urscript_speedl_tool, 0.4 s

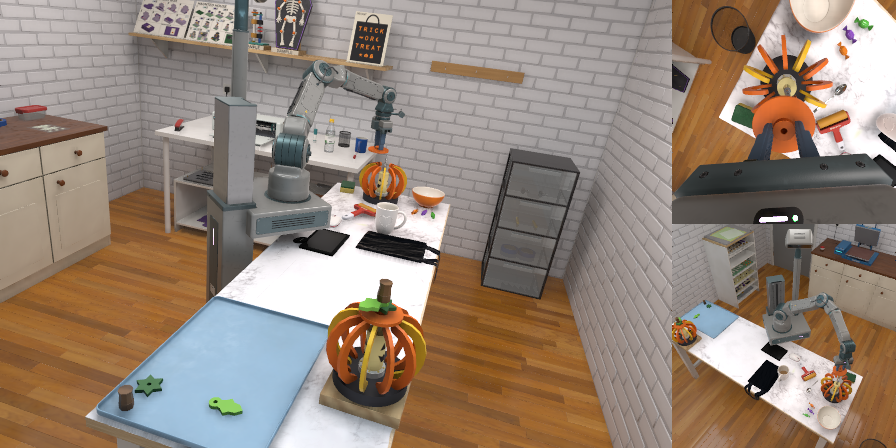R 245 484 2133, 1 100 1, 39 1 -92, 31. Base. Camera 738, 4 38 92, 99 -11 0

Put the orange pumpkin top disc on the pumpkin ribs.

speedl(in_tool([0.079, 0.024, 0.018, 0.00, 0.00, 0.00]), a=5)
rq_move(206)
set_base([0.000, 0.000, 0.000])
